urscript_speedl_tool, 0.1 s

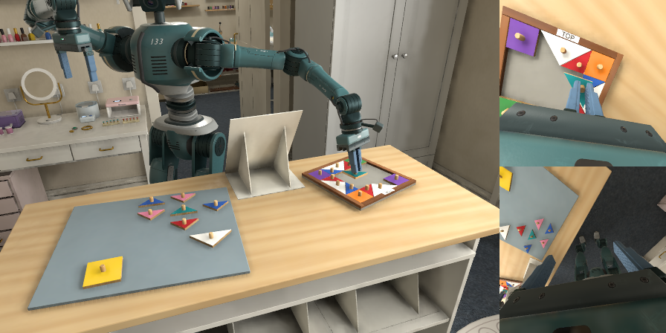R -518 208 1068, 0 100 0, -86 0 51, 110. L 328 526 1017, 16 97 -19, -77 0 -64, 11. Base. Camera 613, -2 45 89, 100 4 0

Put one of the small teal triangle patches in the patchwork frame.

speedl(in_tool([0.000, 0.000, 0.000, 0.00, 0.00, 0.00]), a=5) # right
rq_move(0) # right
speedl(in_tool([-0.002, -0.051, 0.043, -0.04, -0.01, 0.04]), a=5) # left
rq_move(255) # left
set_base([0.000, 0.000, 0.00])
